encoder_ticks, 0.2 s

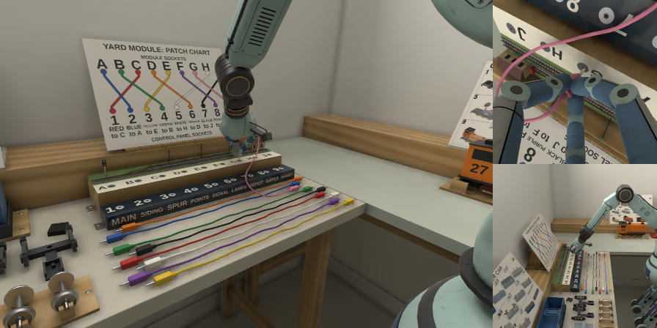R joints 0 35 102 -75 24 -8, 598 -97 101, 44 -39 -81, 31 91 -27, 4, tips 0 -12 146, 4 2 144, -12 8 146. Torso joints 271. Base. Camera -39 349 326, 76 -56 -33, -58 -81 4
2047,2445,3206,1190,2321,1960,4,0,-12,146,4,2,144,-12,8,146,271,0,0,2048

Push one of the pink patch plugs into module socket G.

2047,2451,3201,1186,2321,1964,0,0,-5,142,4,1,144,-5,0,141,271,0,0,2048
